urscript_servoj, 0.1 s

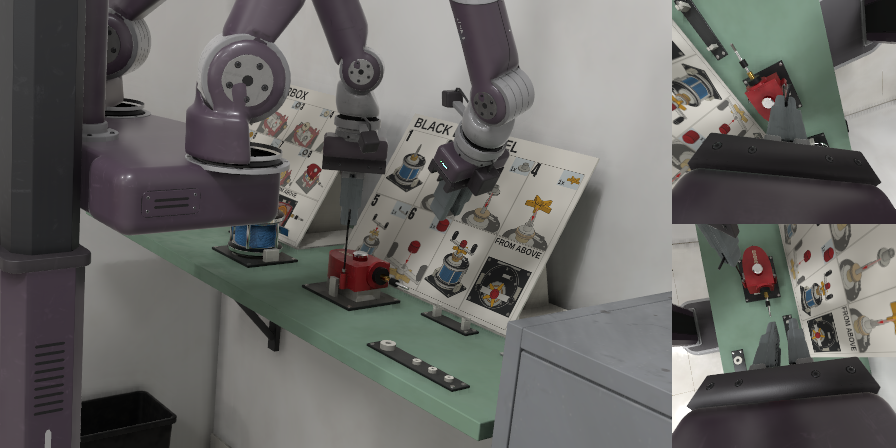R joints 26 21 26 111 59 45 12, 406 -210 190, 21 57 -79, 97 -6 22, 16. L joints -40 34 10 109 -1 27 95, 351 -56 142, 0 1 -100, -80 60 0, 2. Torso joints 710. Base. Camera -616 -1272 511, 59 77 -24, 80 -59 8
servoj([0.4587, 0.3624, 0.4529, 1.9331, 1.0339, 0.7788, 0.2059]) # right
rq_move(211) # right
servoj([-0.7035, 0.6001, 0.1815, 1.8944, -0.0175, 0.4655, 1.6520]) # left
rq_move(248) # left
set_torso([0.710])
set_base([0.000, 0.000, 0.0000])

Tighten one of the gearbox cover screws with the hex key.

servoj([-0.6975, 0.5984, 0.1891, 1.8887, -0.0001, 0.4713, 1.1561]) # left
rq_move(255) # left
